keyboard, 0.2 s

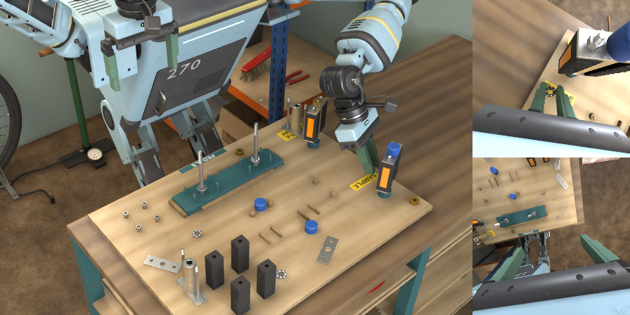R -168 583 949, 0 100 0, -79 0 -61, 110. L 300 875 1032, 39 88 -26, -56 0 -83, 20. Base. Camera 1762, 0 64 77, 100 0 0

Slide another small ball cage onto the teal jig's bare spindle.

L> a42 r21 s9 e11 x6
